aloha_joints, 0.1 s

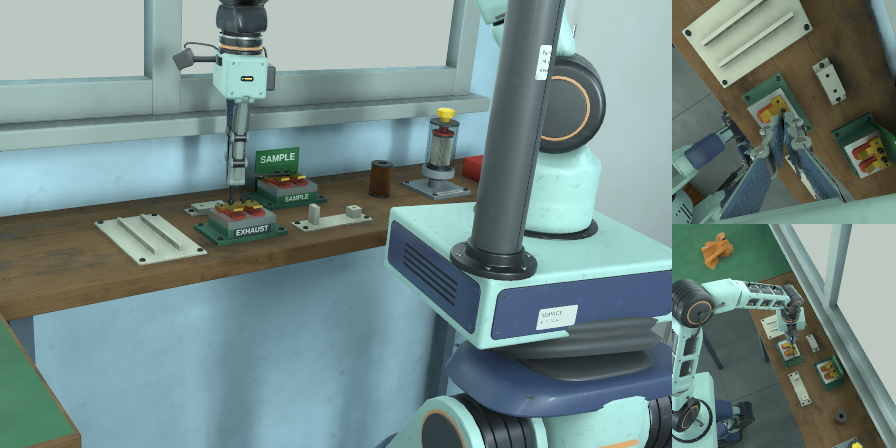R joints -52 29 -22 107 14 46 116, 420 262 96, 1 0 -100, 100 -6 1, 4. Torso joints 316. Camera -705 610 454, 85 -40 -35, -39 -92 8
[-0.902, 0.500, -0.384, 1.872, 0.242, 0.810, 2.029, 0.03, 0.316]

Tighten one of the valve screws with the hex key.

[-0.796, 0.490, -0.255, 1.863, 0.162, 0.801, 1.569, 0.00, 0.316]
